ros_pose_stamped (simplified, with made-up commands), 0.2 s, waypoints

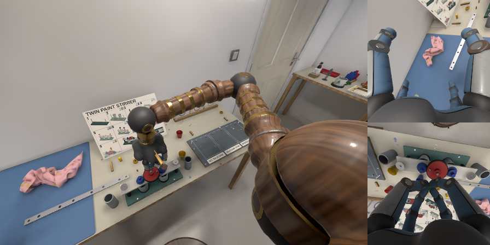R 483 -87 192, 13 -2 -99, 60 80 6, 11, tips 0 -14 178, 15 1 178, 0 16 178, -15 1 178. L 556 537 310, 66 -53 -54, -56 -82 12, 195, tips 0 110 179, 110 0 179, 0 -110 179, -110 0 179. Base. Camera 108 -37 757, 64 -35 -68, -48 -88 0
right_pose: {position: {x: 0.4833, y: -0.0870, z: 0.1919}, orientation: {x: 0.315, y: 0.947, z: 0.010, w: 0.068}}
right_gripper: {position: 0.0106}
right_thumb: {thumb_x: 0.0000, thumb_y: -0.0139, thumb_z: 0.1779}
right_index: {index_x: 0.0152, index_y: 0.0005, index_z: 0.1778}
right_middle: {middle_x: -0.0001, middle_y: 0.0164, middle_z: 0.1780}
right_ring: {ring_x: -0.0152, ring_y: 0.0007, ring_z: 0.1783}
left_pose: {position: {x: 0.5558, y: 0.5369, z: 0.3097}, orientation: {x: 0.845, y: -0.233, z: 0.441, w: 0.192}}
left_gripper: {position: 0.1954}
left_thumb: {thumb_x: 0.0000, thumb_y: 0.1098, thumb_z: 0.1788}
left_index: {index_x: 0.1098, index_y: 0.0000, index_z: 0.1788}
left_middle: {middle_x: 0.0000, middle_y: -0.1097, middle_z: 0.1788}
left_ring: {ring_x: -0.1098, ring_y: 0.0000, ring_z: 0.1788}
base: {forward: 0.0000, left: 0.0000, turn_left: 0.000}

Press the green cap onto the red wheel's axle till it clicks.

right_pose: {position: {x: 0.4733, y: -0.0655, z: 0.1802}, orientation: {x: 0.365, y: 0.931, z: 0.003, w: 0.014}}
right_gripper: {position: 0.0000}
right_thumb: {thumb_x: 0.0000, thumb_y: 0.0130, thumb_z: 0.1590}
right_index: {index_x: -0.0179, index_y: 0.0005, index_z: 0.1538}
right_middle: {middle_x: 0.0000, middle_y: -0.0226, middle_z: 0.1490}
right_ring: {ring_x: 0.0225, ring_y: 0.0004, ring_z: 0.1502}
left_pose: {position: {x: 0.5559, y: 0.5368, z: 0.3096}, orientation: {x: 0.845, y: -0.233, z: 0.441, w: 0.193}}
left_index: {index_x: 0.1099, index_y: 0.0000, index_z: 0.1788}
left_middle: {middle_x: 0.0000, middle_y: -0.1099, middle_z: 0.1788}
left_ring: {ring_x: -0.1099, ring_y: 0.0000, ring_z: 0.1788}
